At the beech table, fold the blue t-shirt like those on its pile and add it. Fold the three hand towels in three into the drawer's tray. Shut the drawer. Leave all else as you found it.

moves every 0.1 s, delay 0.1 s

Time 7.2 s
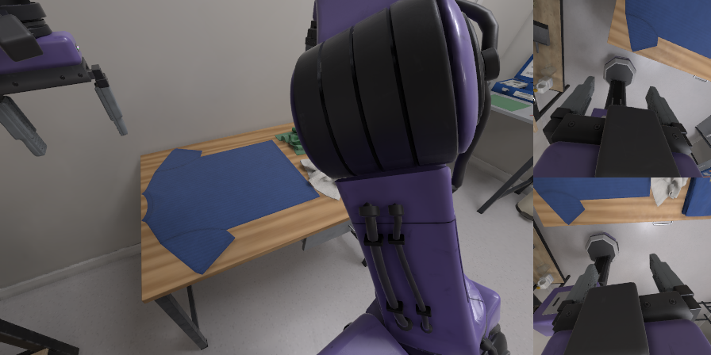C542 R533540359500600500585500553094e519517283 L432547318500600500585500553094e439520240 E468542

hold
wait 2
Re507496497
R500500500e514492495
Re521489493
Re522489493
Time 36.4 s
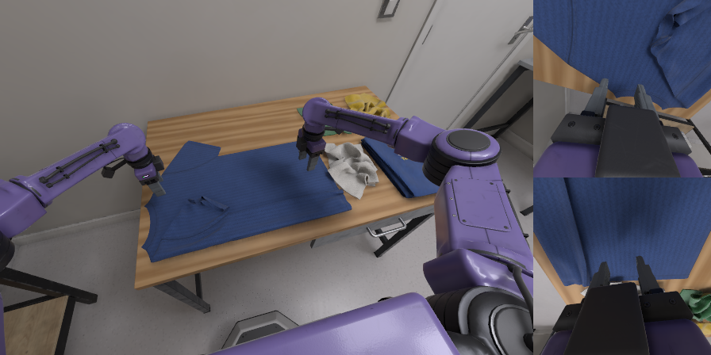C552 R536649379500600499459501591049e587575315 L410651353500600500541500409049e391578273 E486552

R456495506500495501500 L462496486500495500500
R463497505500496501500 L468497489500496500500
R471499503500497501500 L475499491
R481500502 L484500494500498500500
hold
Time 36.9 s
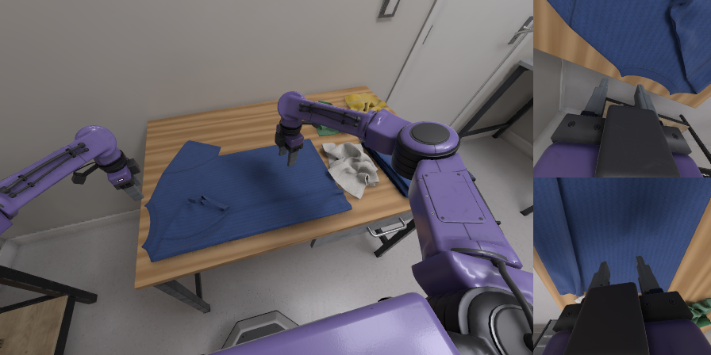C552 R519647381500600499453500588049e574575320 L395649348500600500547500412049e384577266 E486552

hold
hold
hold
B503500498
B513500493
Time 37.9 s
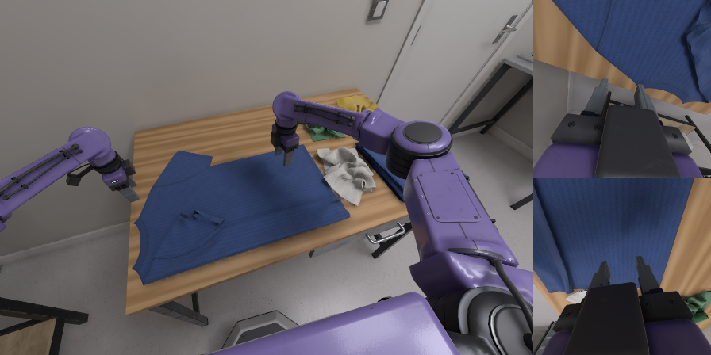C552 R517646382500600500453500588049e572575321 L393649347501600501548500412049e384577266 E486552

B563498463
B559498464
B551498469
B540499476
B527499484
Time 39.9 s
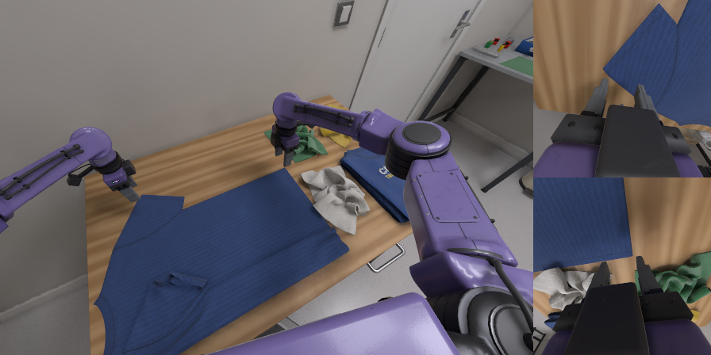C552 R517648381500600500453500588049e571576320 L393650348500600500548500412052e384577266 E486552

R503533503498500499500 L496528511499500499500
R503533503 L495528510498500499504
R502530502499499499500 L497526508
R502526501499499499500 L498523505
R501521501 L499519503
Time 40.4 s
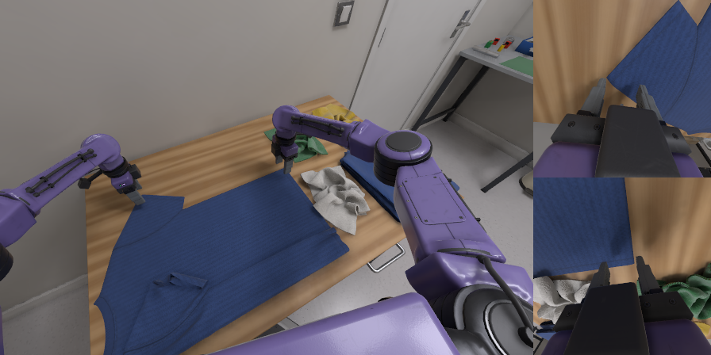C552 R518660382501600497452503588049e567582320 L391661351502600497548497412056e390583272 E486552

R501518500 L499517501500500500500
R500514500 L499514501
R500512500e497510499 L500512500
R500509500 L500509500
L500506500
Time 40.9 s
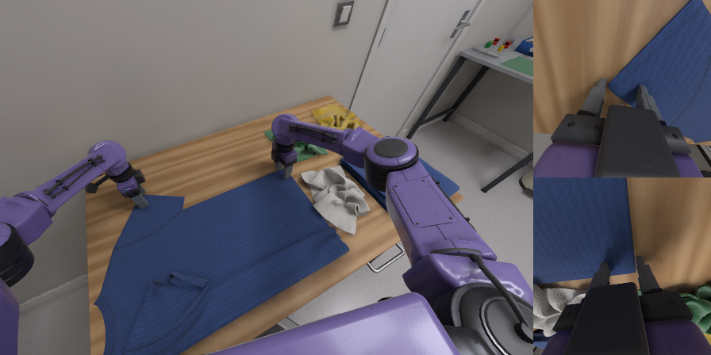C552 R518668383502600497452504588049e564586320 L391668352502600497548496412056e393587274 E486552

R500503500
hold
hold
hold
R500502500500500500495 L500503500500500500493
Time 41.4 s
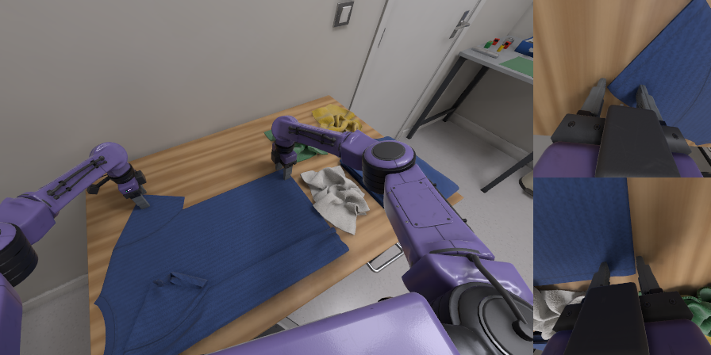C552 R518669383502600497452503588049e563587321 L391669352502600497548497412056e394587275 E486552

hold
hold
hold
R500502501500500500494 L500503500500500500494
hold
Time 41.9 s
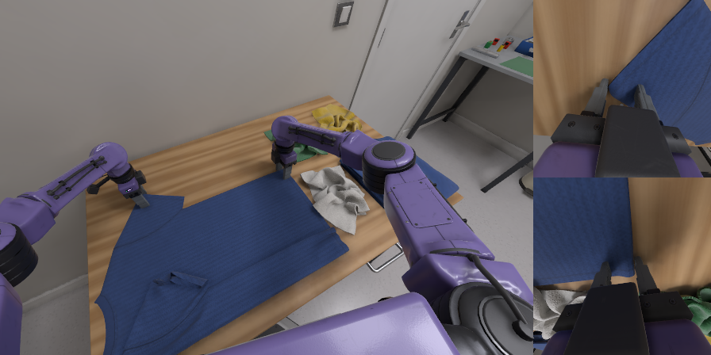C552 R518669383502600497452504587038e563587321 L391669352502600497547497412043e394587275 E486552

hold
hold
R500502501500501500495 L499503500500499500493
hold
hold
hold
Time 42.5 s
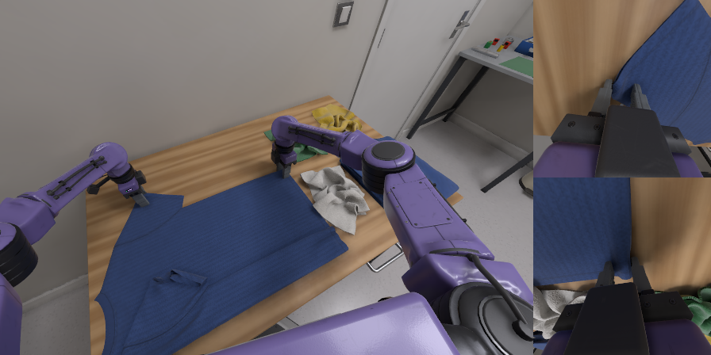C552 R518669383502600497452504588033e563587321 L391669352502600497548497412036e393587275 E486552

R500502501500500500494 L499503501500500500494
hold
R500502501500500500494 L499503501500500501494
hold
R500502501500500501495 L499503500500500501493
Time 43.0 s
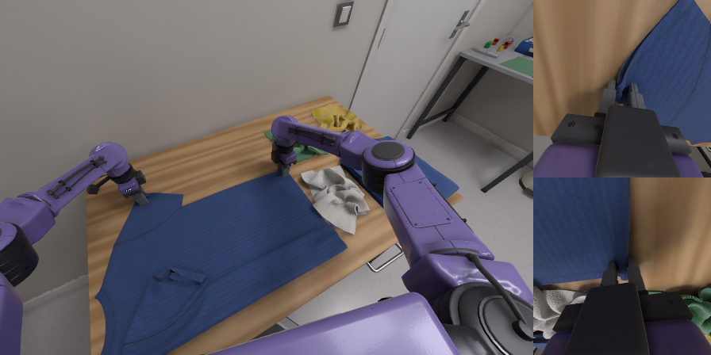C552 R518669383502600497452504588021e563587321 L391669352502600497548496412025e394587275 E486552

L499503500500500500500
hold
hold
hold
R500503501500500500494 L499503501500500500494
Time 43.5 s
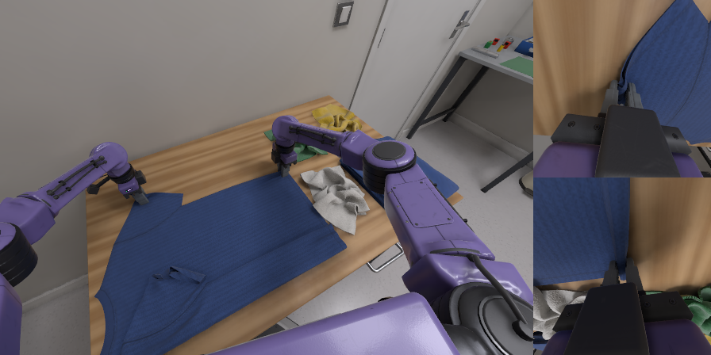C552 R518669383501600497452504588017e563587321 L391669352502600497548497412018e393587275 E486552

hold
hold
hold
R499503501500500500496 L499503500500500500496
hold
L499503500500500500497
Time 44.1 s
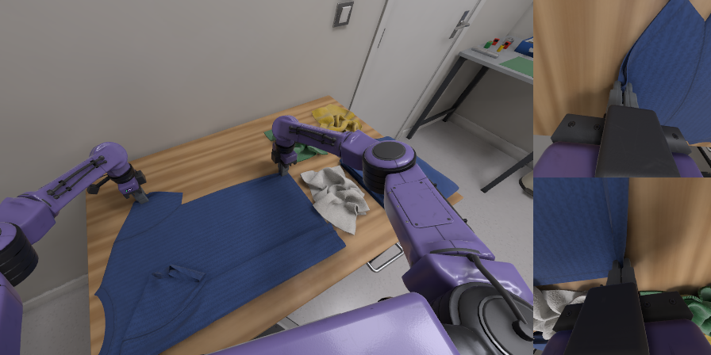C552 R518669383501600497452504588006e563587321 L391669352502600497548496412007e393587275 E486552

hold
L499503501500500501504
L499503501500500501495
hold
hold
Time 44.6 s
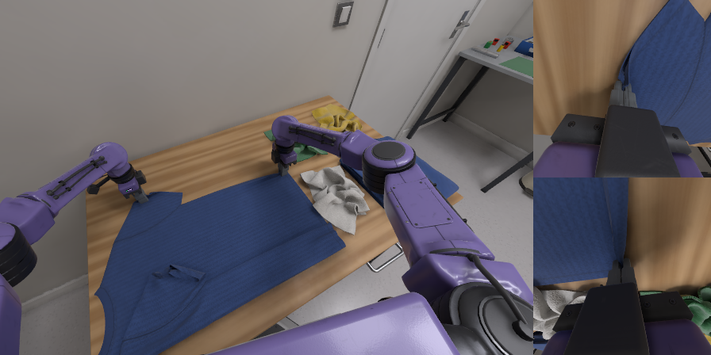C552 R518669383501600497452504588006e563587321 L391668352501600497548497412004e393587275 E486552

hold
hold
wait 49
R500500500501500500500 L500498499e496501496
R501498499502500501500 L501493497501500501500
R502494498504500502495 L503485494503500502500
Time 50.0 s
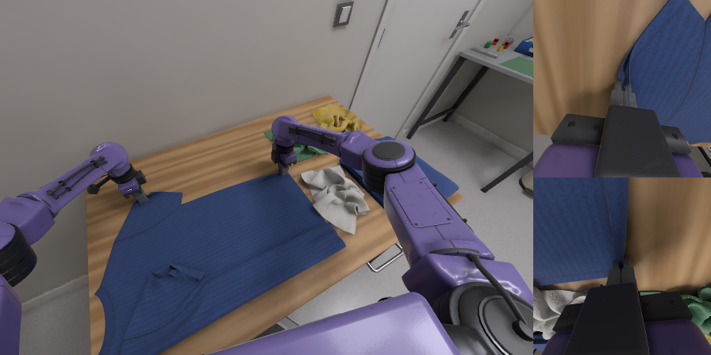C552 R518669383501600497452503588006e563587321 L391668352501600497548497412004e393587274 E486552

R503490496505500503500 L505477490505500502500
R504486494506500504500 L508468485506500503500
R504483492507500504500 L511462480507500503500
R505483491508500504500 L513458477508500504500e471476465
R505483490509500505500 L514457473508500505500e473478462
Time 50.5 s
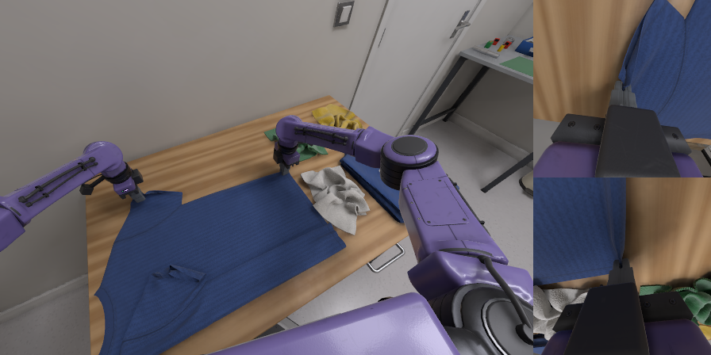C552 R519665381498600504452496588003e573583320 L393659348498600504548505412003e384580266 E486552

R506484489510500506500e537488490 L516455469509500505500
R506483488510500506500e537491488 L518453465510500506500
R506485487511500506500 L519456462510500506500
R506486487510500506500 L520459461510500506500
R506489487510499506500 L520465462510500505500
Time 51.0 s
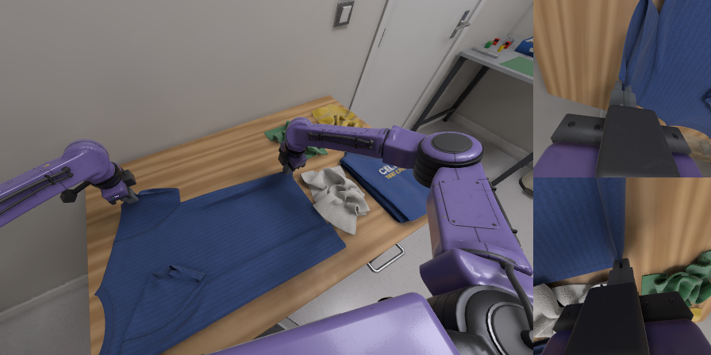C552 R521659377492598516453482586003e587578316 L399643337491598516547518414003e374573249 E486552

R506490487510499506500 L519469463509500505500
R507492487509500505500 L519473464509500505500
R507492487509500505500 L518476465508500505500
R506494488508500505500 L517481467508500505500
R505495490507500505500 L515485471507500504500
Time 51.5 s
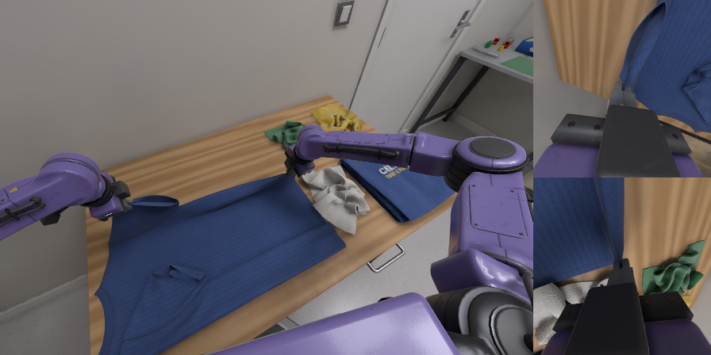C552 R524654372484594530455465582003e598576310 L407629321484594531545535418003e369569234 E486552

R504497492506500504500 L512490477506500504500
R503498494505500503500 L509493483
L505496489503500502500
R501500498
hold
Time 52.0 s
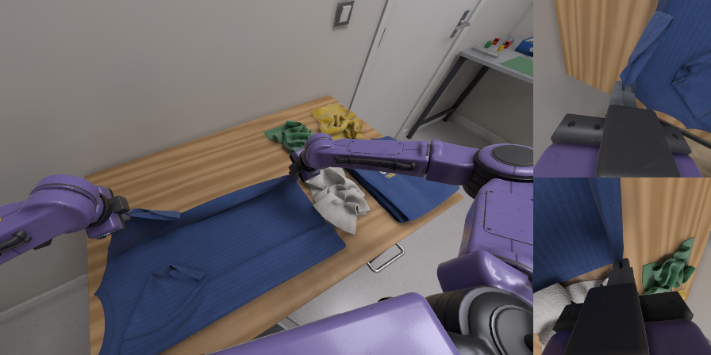C552 R525653368479590538457456579003e604576306 L412624312479590538543543421003e368570227 E486552

L500500500
hold
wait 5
R501500501 L501500501 B500500501
R502500502 L501500503 B499500503
R503500503 L501500505 B497500505
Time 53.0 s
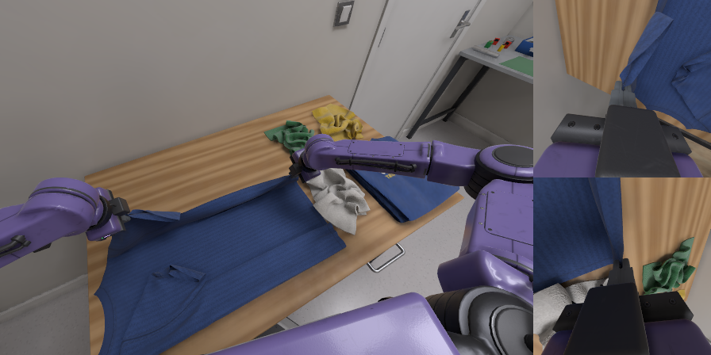C552 R525653368479590538457456579003e605576305 L412624311479590539543544421003e368570227 E486552

R503500504501501500500 L501500507500501500500 B495500507
R504499505 L502500509 B494500509
R507499506501502500500 L504499513500502500500 B493500511
R509500508500502500500 L505499517500502500500 B492500513
R512500509500503500500 L506500520500503500500 B491500515
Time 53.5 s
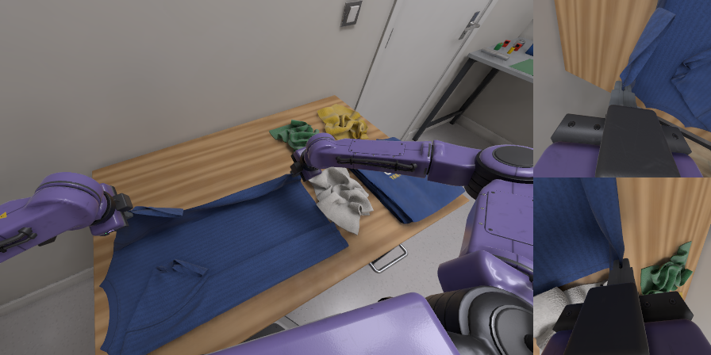C552 R527653370479590539458456579003e605576305 L413624314480590539542544421003e368569230 E486552

R514500510500503500500 L508500523501503500500 B489500517
R516500510500504500500 L509500525501504500500e507498525 B488500519
R518500510500504500500e505503496 L511499527501504500500e507499526 B488500520
R520499511500505500500 L512499529501505500500 B487500521
R522500512500505500500 L514500531501505500500 B486500523
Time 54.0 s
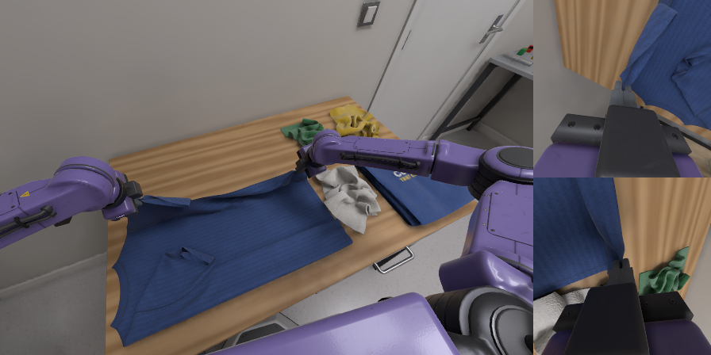C552 R532653374481590540462456581003e606576304 L416624323481590539538544419003e371567239 E486552

R523499512501505500500 L515500532501505500500 B486500524
R525499511501505500500 L516499532501505500500 B486500525
R526500511501505500500 L518499534500506500500 B486500526
R527500511500506500500 L519500534500506500500 B486500525
R528500510500506500500 L521500534500506500500 B486500525
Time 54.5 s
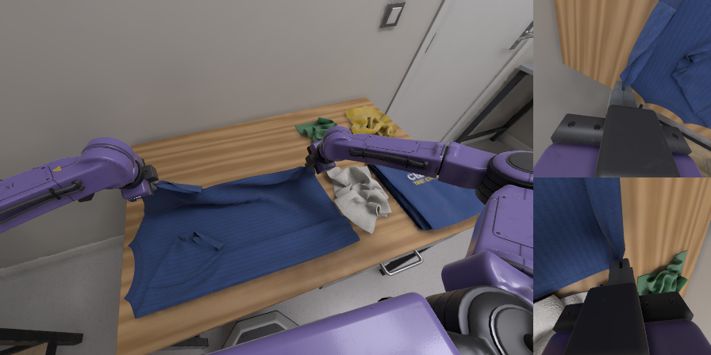C552 R542653378484590541467456584003e609577302 L422624336484590541533544416003e375566251 E486552

R529500509500506500500 L521500534501506500500e518502529 B486500525
R529500507500506500500 L522499533501506500500e518502527 B486500525
R530500506500506500500 L522499532501506500500e519505527 B487500523
R529500505500506500500 L522499530501506500500 B488500522
R529500505500506499500 L523499529501506500500 B489500520
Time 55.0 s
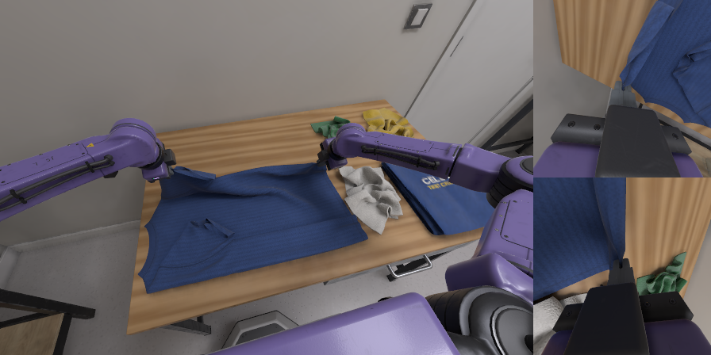C552 R553653382487590542475456586003e612576299 L430624350487590541526543414003e383566263 E486552

R527500503500505499500 L522500527501505500500 B489500519
R525500502500505500500 L521500524501505500500 B490500518
R524499501500504500500 L520499521501505500500 B492500516
R522499500500504500500e507504489 L519499518501504500500 B493500513
R521500500500504500500 L518500516501504500500 B494500511
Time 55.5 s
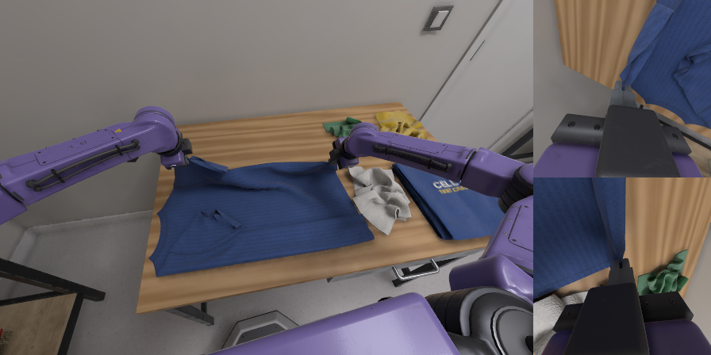C552 R564653383490590543481456588003e615576295 L439624360490590543519544412003e391567272 E486552

R518501499 L516500513500503500500 B496500508
R516500498501503500500 L514500510500503500500 B498500506
R513499498 L511500507
R510500497500502500500 L509500505501502500500
R508500497500502500500 L507500503
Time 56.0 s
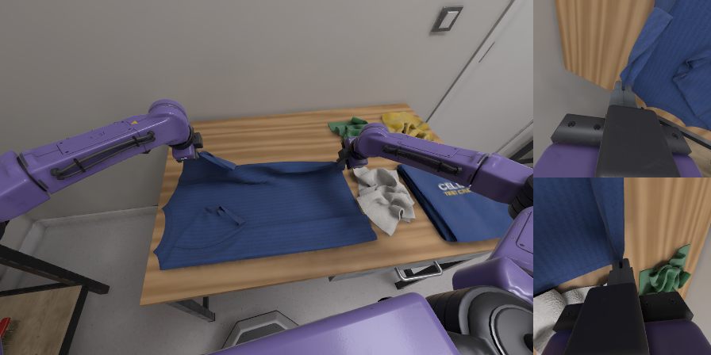C552 R571653383492590543485456589003e618577292 L445624365492590543515544411003e397567277 E486552

R505500497 L505500502501501500500
R504499498 L503500501
L502500501500501500500
R502500499 Le500505501
hold
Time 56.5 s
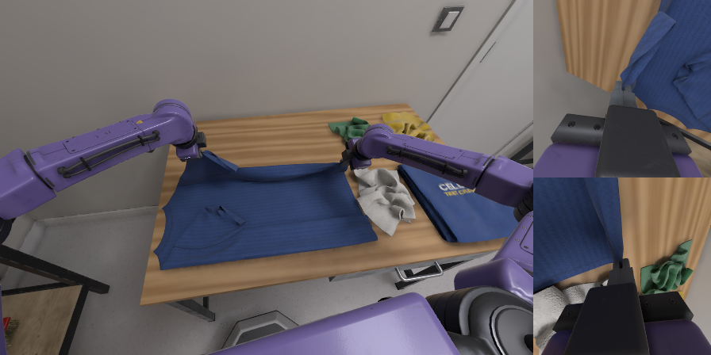C552 R574653381493590543486456589003e619577290 L447624366493590544514544411003e398567278 E486552

hold
L500499500
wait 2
L500500500
hold
R500500499 L500500498
R500500497501500500500 L501501494501500500500
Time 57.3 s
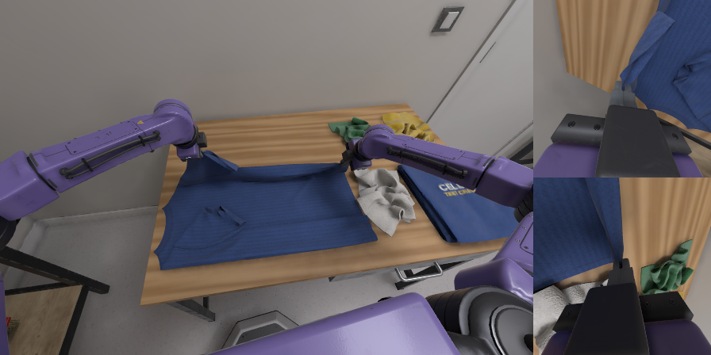C552 R574653381493590543486456589003e619577290 L448625367493590544513544411003e398568278 E486552

R501500495503500500500 L501503488503500500500
R501500493504500501500 L502505482504500501500
R502501491505500501500 L502507477505500501500
R502502489506501501500 L504509472506501501500e484502487
R502503487507501501500 L504512469507501501500e482505485
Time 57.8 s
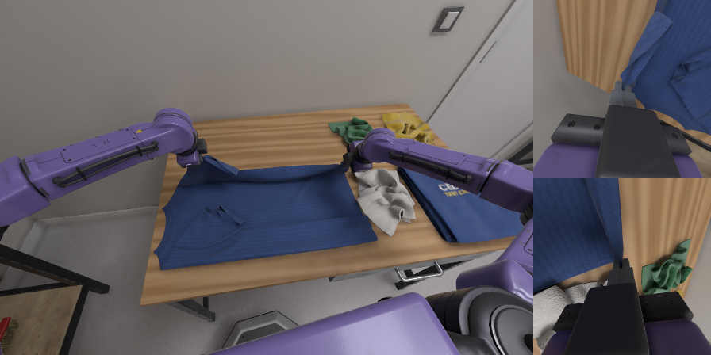C552 R574653379493588546487453587003e621578287 L448626362493588547513547413003e395568276 E486552

R502503487508501501500 L504515465507501501500e483507485
R502503487509500501500 L504518464508500501500e484506485
R502504487509500501500 L505521463508500501500e485509486
R502505487508500501500 L505523464508500501500e486511487
R501506488508500501500 L505527465508500501500e490515490
